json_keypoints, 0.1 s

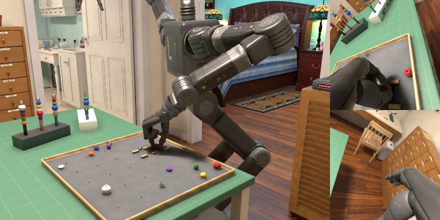R 415 -370 479, 0 0 -100, 100 0 0, 96, tips 15 -12 123, 21 106 124, 4 106 125, -13 107 122, -28 104 102. L 258 397 22, 1 0 -100, -77 64 0, 1, tips 15 -36 124, 16 -60 126, 7 -43 71, -10 -40 63, -22 -39 57. Base. Camera 479 1350 423, -24 -93 -28, -97 26 -1
{"right": {"points": [414.7, -370.1, 599.2, 357.2, -369.8, 479.0, 473.2, -369.8, 479.4], "thumb": [14.9, -12.0, 123.1], "index": [21.1, 105.6, 124.2], "middle": [3.9, 106.3, 125.3], "ring": [-12.5, 106.7, 121.6], "little": [-28.2, 104.4, 102.2]}, "left": {"points": [257.6, 396.9, 141.5, 250.1, 403.8, 21.5, 266.4, 390.2, 21.6], "thumb": [14.8, -35.7, 124.4], "index": [15.8, -60.2, 126.2], "middle": [6.6, -43.5, 71.1], "ring": [-9.8, -40.2, 63.1], "little": [-21.7, -39.0, 57.4]}, "base": [0.0, 0.0, 0.000]}

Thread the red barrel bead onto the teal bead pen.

{"right": {"points": [414.8, -369.7, 599.3, 357.2, -369.6, 479.2, 473.2, -369.5, 479.5]}, "left": {"points": [253.8, 400.8, 140.2, 246.4, 407.6, 20.2, 261.7, 394.7, 20.2], "thumb": [15.5, -39.7, 123.4], "index": [16.4, -55.8, 125.1], "middle": [6.6, -43.4, 70.9], "ring": [-9.8, -40.2, 63.3], "little": [-21.5, -39.0, 57.8]}, "base": [-0.2, 0.2, 0.000]}
